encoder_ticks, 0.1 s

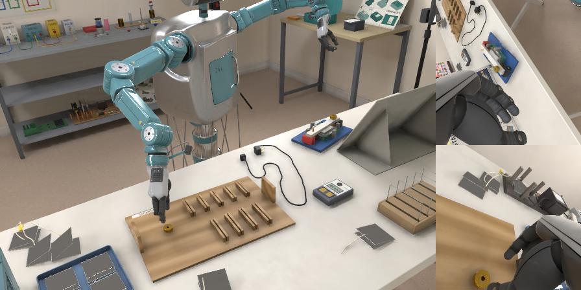R joints 57 93 -75 74 64 -46 62, 356 -746 79, 0 1 -100, 45 -89 0, 25, tips 15 19 124, 15 75 125, 6 43 74. L joints 122 75 -105 107 102 -63 -78, 496 368 271, 61 29 -73, 0 93 36, 22, tips 15 -28 124, 24 -65 125, 7 -66 125. Torso joints 387. Base. Camera 959 -1382 785, -47 73 -50, 86 51 -6
2696,3110,1199,2893,2778,1522,2752,25,15,19,124,15,75,125,6,43,74,3440,2905,852,3264,3209,1327,1161,22,15,-28,124,24,-65,125,7,-66,125,387,0,0,2048

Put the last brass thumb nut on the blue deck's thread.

2692,3105,1195,2888,2774,1530,2758,25,15,19,124,15,75,125,6,44,74,3440,2905,851,3264,3208,1327,1161,22,15,-29,124,24,-65,125,7,-65,125,387,0,0,2048
